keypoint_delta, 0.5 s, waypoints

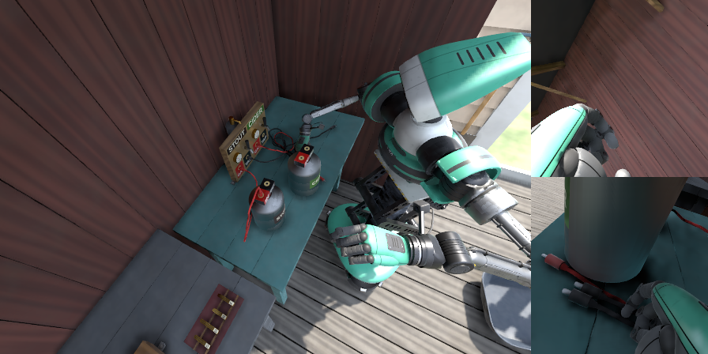R 108 1129 910, 27 94 -22, -63 0 -78, 39, tips 15 10 116, 16 84 117, 7 43 74, -10 40 66, -21 39 59. L 90 558 204, -82 57 7, 56 82 -6, 14, tips 17 -27 106, 17 -68 107, 7 -44 74, -10 -40 66, -22 -39 59. Base. Camera 1898, -9 81 58, 99 11 0

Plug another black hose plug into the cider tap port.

R512503527501500523514500503t500500500i500500500m499500499r499500499l500500500 L500500500497496501502504500t500501500i500500500m500500500r500500500l501500499
